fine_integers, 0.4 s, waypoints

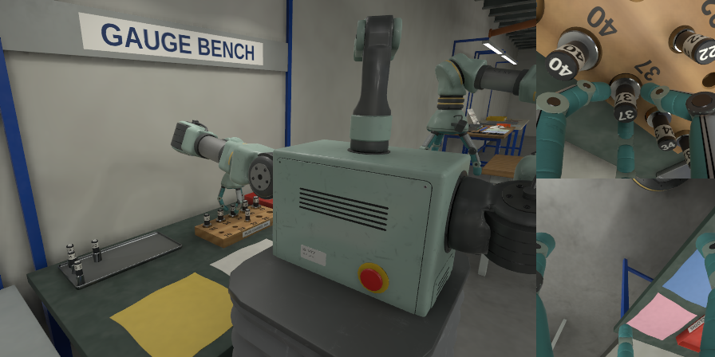R 453 -21 1181, 0 0 -100, 0 100 0, 142, tips 0 -82 147, 71 41 147, -71 41 147. L 326 671 928, -3 2 -100, -27 -96 -1, 36, tips 0 26 146, 22 -13 146, -23 -13 146. Base. Camera -481 -213 1372, 73 63 -26, 65 -76 0
45279,-2065,118109,-40,-31388,21,14210,0,-8183,14668,7070,4081,14674,-7070,4080,14674,32567,67089,92812,-30993,4206,521,3597,0,2569,14591,2244,-1259,14633,-2305,-1314,14624,0,0,0

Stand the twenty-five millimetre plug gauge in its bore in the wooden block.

45291,-2063,118102,-42,-31383,32,14210,0,-8180,14669,7068,4079,14675,-7068,4079,14675,32554,67131,94399,-30989,4205,519,2252,0,2242,14471,1792,-1015,14389,-1695,-989,14428,-2,-6,-2
